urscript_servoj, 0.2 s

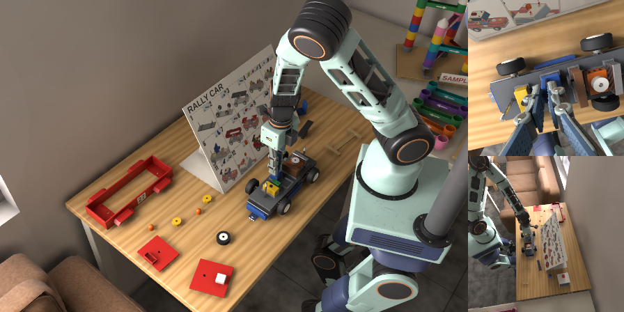R joints -27 36 -48 140 62 29 -51, 320 -92 103, 0 0 -100, -40 -92 0, 8. Torso joints 406. Base. Camera 192 845 1138, 18 -66 -73, -96 -28 1
servoj([-0.4657, 0.6210, -0.8425, 2.4471, 1.0866, 0.5091, -0.8911])
rq_move(241)
set_torso([0.406])
set_base([0.000, 0.000, 0.0000])

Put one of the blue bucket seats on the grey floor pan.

servoj([-0.4439, 0.6290, -0.8173, 2.4485, 1.1134, 0.4950, -0.9169])
rq_move(255)
